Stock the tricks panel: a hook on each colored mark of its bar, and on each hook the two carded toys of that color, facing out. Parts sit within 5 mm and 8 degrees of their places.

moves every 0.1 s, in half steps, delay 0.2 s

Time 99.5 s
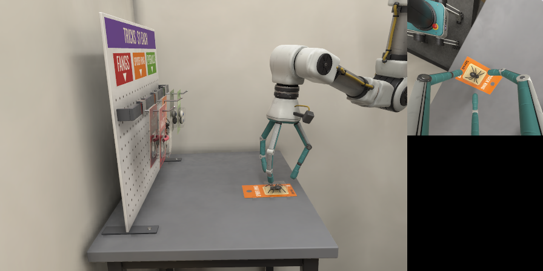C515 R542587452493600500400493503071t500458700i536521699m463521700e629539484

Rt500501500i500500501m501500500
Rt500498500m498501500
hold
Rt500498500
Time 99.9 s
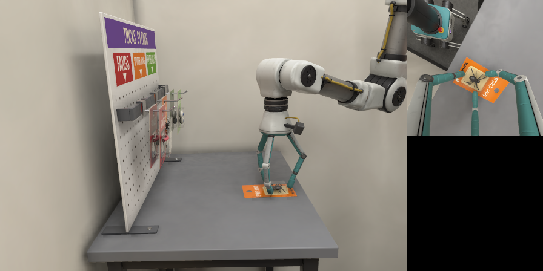C515 R542592452500600500400500503064t500461699i534519700m467519699e625538483

R502498498
Rt500503500i497498499m502499500
Rt500505500i495497499m504498500
Rt500505500
Rt500505500i496498500m504498500
Rt500504500i496498500m504497500
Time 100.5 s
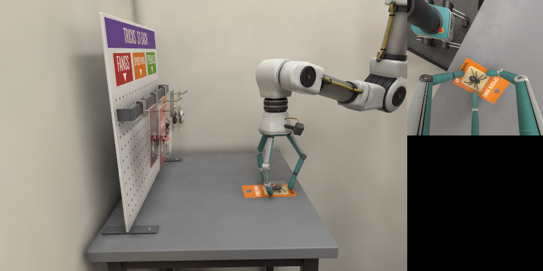C515 R542592452500600500400500503059t500464699i531518699m469518699e625538483

Rt500503499i496498499m504497499
Rt500506498i491495498m509495498
hold
R502496498500500502500t500506499i491495498m510496498
R500480500501500510500
R498464504501502520500
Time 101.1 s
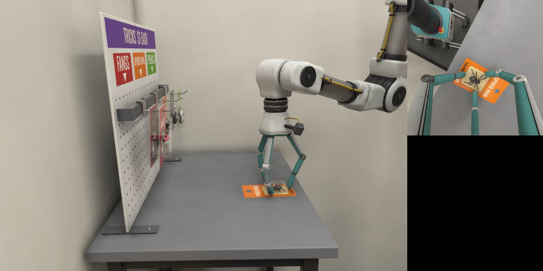C515 R542592452500600500400500503054t500468698i529517699m470517699e625538483

R489454509502502532500i490495498
R481452515503502540500
R471458518503502546500
R464464521504504550500
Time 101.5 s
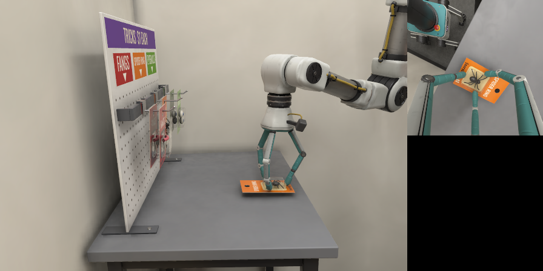C515 R540588453490599500401490504054t500468699i529516699m471517699e630538486

R462468523502504552500
R460470523502504552500
R460470523502504552500
R458470523502506552500
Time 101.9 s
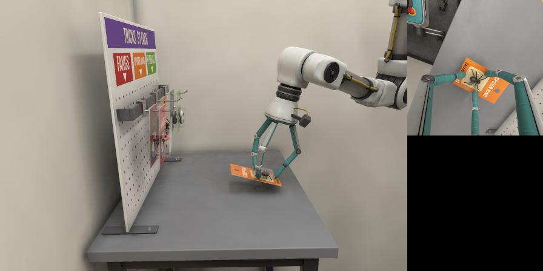C515 R532582456465594502407465506054t500468699i529516699m471517699e639537492

R456468525502506552500
R456466525502508552500
R456462523502506552500
R456460521502506552500e548490505
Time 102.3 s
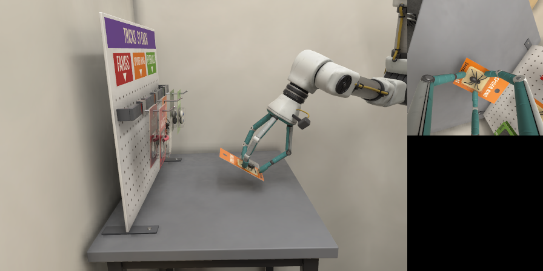C515 R524577460441581504420441508054t500468699i529516699m471517699e648536495

R455458517502504552500
R455458515504502552500
R453460511504500552500i490496498
R453462509506498553500
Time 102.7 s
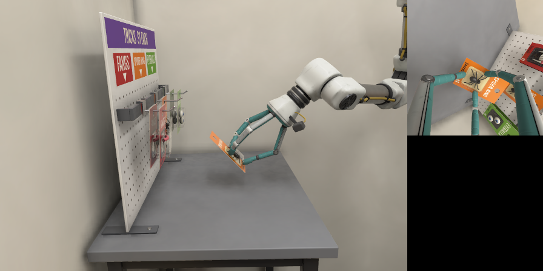C515 R515570464422562507439422510054t500468699i529516699m471517699e655535494

R451462506506496553500
R452462504508496553500e519506429
R454466503508494549500e507508432
R456472499509494545500e486508477
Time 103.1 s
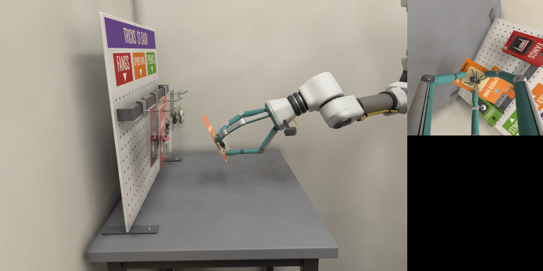C515 R507562466408538508462408508054t500468699i529517699m471517699e659535487

R454478497509494543500e452504549
R448478496509494545500e418498610
R446474500507494545500e400492629
R446470502505494540500
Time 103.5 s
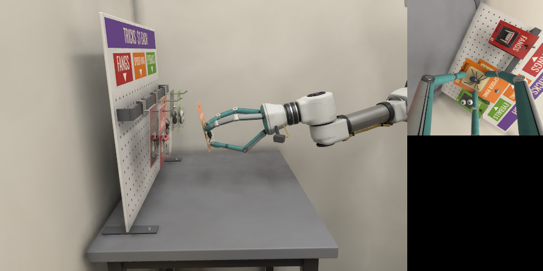C515 R499557466401515508485401503054t500468699i529517699m471517699e654536487

R458474501504494530500
hold
hold
hold
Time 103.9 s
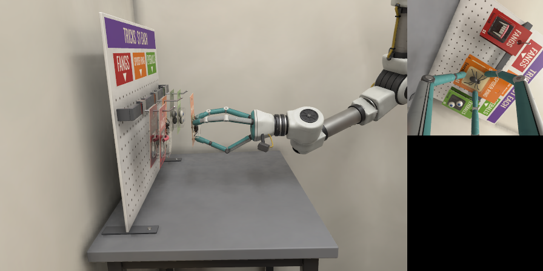C515 R491552467400496506504400500054t500468699i529517699m471517699e643535499

hold
hold
R498496498
R484498499t500504500i489496498m510496498
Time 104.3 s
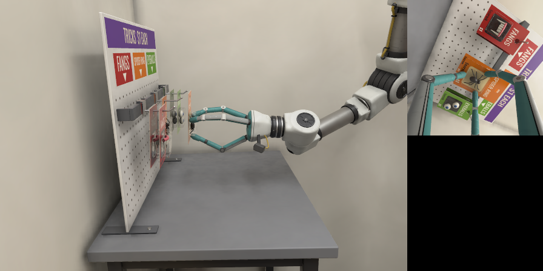C515 R490551467400493505507400500054t500468699i529517699m471517699e640535501

R468498498498500500500
R458502499
R456508499
R454510501
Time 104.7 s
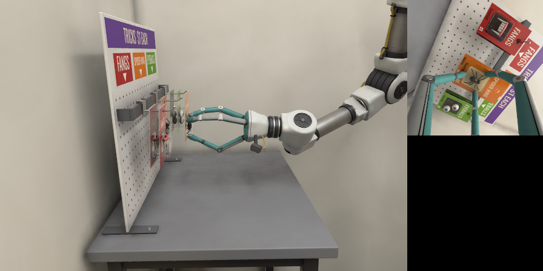C515 R486551466400493505507400500054t500468699i529517699m471517699e636535501

R454508501
R464508501
R478508500
hold
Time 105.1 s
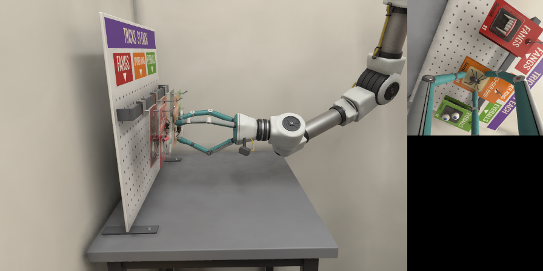C515 R479553467400493505507400501054t500468699i529517699m471517699e629535500

hold
hold
hold
R502500498t500502499i495498499m505498499
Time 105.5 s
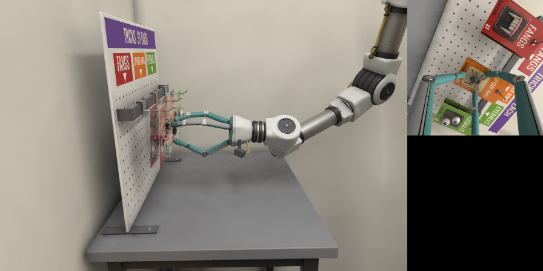C515 R477554467400493505507400501054t500468699i529517699m470518699e628535500

Rt500499500i500499500m500499500
Ri501500500m499500500
Rt500498500i501501500m499501500
Rt500497500i502501500m498501500
Rt500496500i502501500m498502500
Rt500491500i507504500m493504500
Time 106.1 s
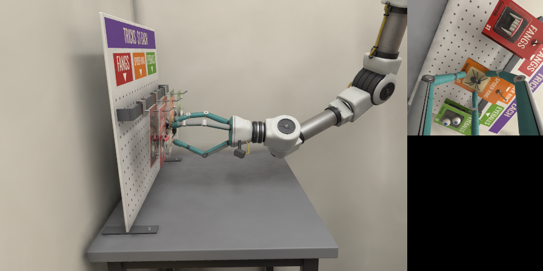C515 R477554467400493505507400501058t500466699i531518699m468518699e628535500

Rt500486500i511507500m489506500
Rt500487500i511507500m489506500
Rt500492500i507504500
hold
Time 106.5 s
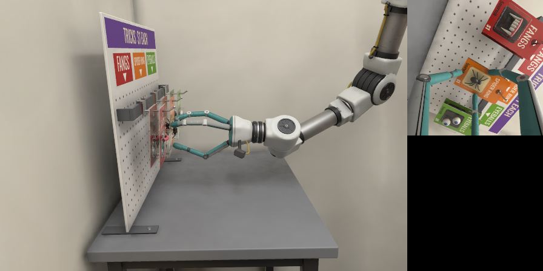C515 R477554467400493505507400501083t500452699i541524699m458524699e628535500

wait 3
R514498497
R536498497
R567494495e558500508
R595488493e583496512
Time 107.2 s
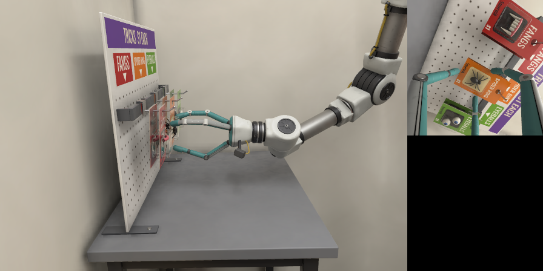C515 R478554467400493505507400501089t500449699i544525699m456526699e629535500

R613484492e599492513
R621480491e605486518
R615480492e597484519
R601480493e583482518
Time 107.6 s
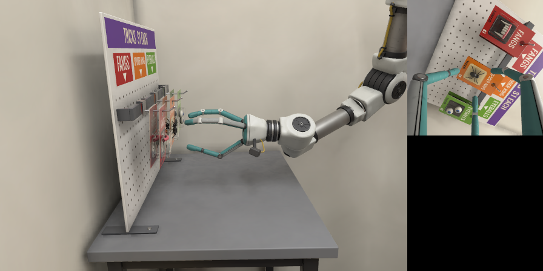C515 R489554466400493505507400501089t500449699i544525699m456526699e639535501

R575484495e559486516
R544488495e533490510
Re514494507
hold
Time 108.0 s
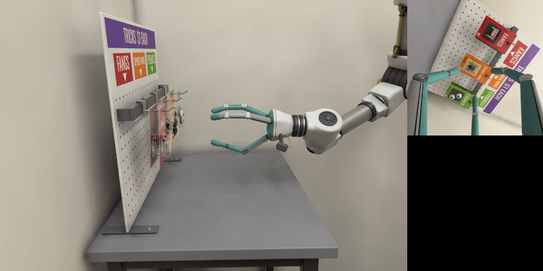C515 R505551465400493505507400501089t500449699i544525699m455526699e653533504

R502498498
hold
hold
hold
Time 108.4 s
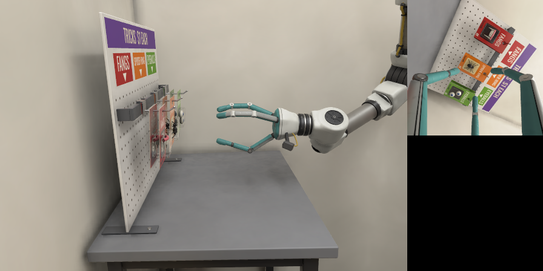C515 R508551465400493505507400501089t500449699i544525699m455526699e655532504

hold
R500498498
hold
hold
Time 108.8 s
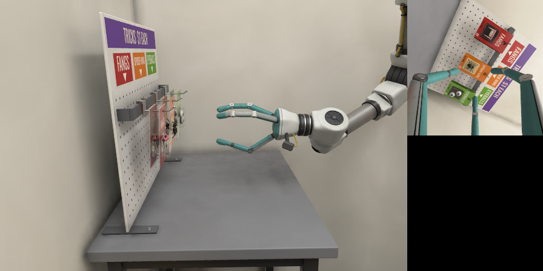C515 R508551465400493505507400501089t500449699i544525699m455526699e655532504

hold
hold
hold
hold
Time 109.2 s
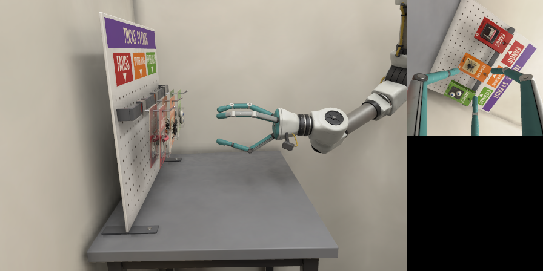C515 R508551465400493505507400501089t500449699i544525699m455526699e655532504

done
